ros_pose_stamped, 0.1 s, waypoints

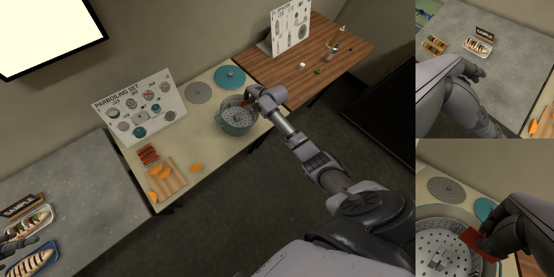R 539 -524 193, 15 2 -99, 97 -21 14, 0, tips 15 40 124, 21 54 125, 5 52 125, -12 42 56, -28 40 51. L 426 384 445, 3 -51 -86, -47 -77 44, 96, tips 15 12 123, 26 -105 124, 5 -106 125, -16 -106 122, -40 -102 103. Base. Head -35 66. Camera 209 -34 933, 33 -23 -91, -57 -82 0
right_pose: {position: {x: 0.5385, y: -0.5238, z: 0.1930}, orientation: {x: 0.776, y: 0.626, z: 0.063, w: 0.039}}
right_gripper: {position: 0.0000}
right_thumb: {thumb_x: 0.0150, thumb_y: 0.0401, thumb_z: 0.1237}
right_index: {index_x: 0.0210, index_y: 0.0539, index_z: 0.1252}
right_middle: {middle_x: 0.0050, middle_y: 0.0523, middle_z: 0.1254}
right_ring: {ring_x: -0.0117, ring_y: 0.0421, ring_z: 0.0560}
right_little: {little_x: -0.0277, little_y: 0.0398, little_z: 0.0515}
left_pose: {position: {x: 0.4260, y: 0.3844, z: 0.4455}, orientation: {x: 0.936, y: -0.228, z: 0.079, w: 0.254}}
left_gripper: {position: 0.0960}
left_thumb: {thumb_x: 0.0150, thumb_y: 0.0120, thumb_z: 0.1231}
left_index: {index_x: 0.0259, index_y: -0.1055, index_z: 0.1244}
left_middle: {middle_x: 0.0050, middle_y: -0.1062, middle_z: 0.1253}
left_ring: {ring_x: -0.0161, ring_y: -0.1064, ring_z: 0.1217}
left_little: {little_x: -0.0397, little_y: -0.1020, little_z: 0.1032}
base: {forward: 0.0000, left: 0.0000, turn_left: 0.000}
head: {pan: -0.612, tilt: 1.152}

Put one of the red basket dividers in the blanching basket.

right_pose: {position: {x: 0.5418, y: -0.5310, z: 0.1648}, orientation: {x: 0.767, y: 0.642, z: 0.005, w: 0.005}}
right_thumb: {thumb_x: 0.0169, thumb_y: 0.0531, thumb_z: 0.1188}
right_index: {index_x: 0.0200, index_y: 0.0461, index_z: 0.1223}
right_middle: {middle_x: 0.0050, middle_y: 0.0463, middle_z: 0.1220}
right_ring: {ring_x: -0.0116, ring_y: 0.0421, ring_z: 0.0559}
right_little: {little_x: -0.0272, little_y: 0.0390, little_z: 0.0521}
left_pose: {position: {x: 0.4270, y: 0.3849, z: 0.4463}, orientation: {x: 0.937, y: -0.225, z: 0.080, w: 0.254}}
left_thumb: {thumb_x: 0.0150, thumb_y: 0.0119, thumb_z: 0.1231}
left_index: {index_x: 0.0259, index_y: -0.1054, index_z: 0.1244}
base: {forward: 0.0000, left: 0.0005, turn_left: 0.000}
head: {pan: -0.603, tilt: 1.150}
